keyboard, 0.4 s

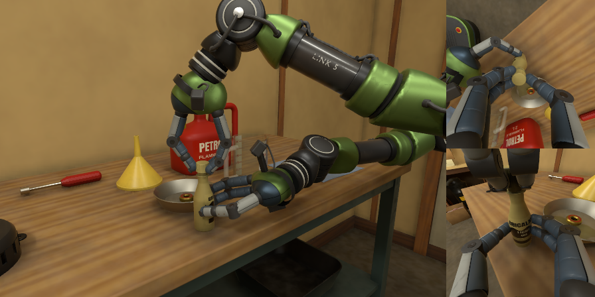R -29 221 490, -96 27 -6, -6 0 100, 28, tips 0 -23 144, 12 23 146, -12 23 146. L -39 144 490, 0 100 0, -100 0 4, 13, tips 0 15 145, 12 -16 147, -12 -14 146. Camera 266, 0 23 97, 100 1 0

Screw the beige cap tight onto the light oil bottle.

R> x15 thumb 0 1 0 L> s1 q23 z8 thumb 0 9 2 index 0 -8 1 middle 0 -8 1
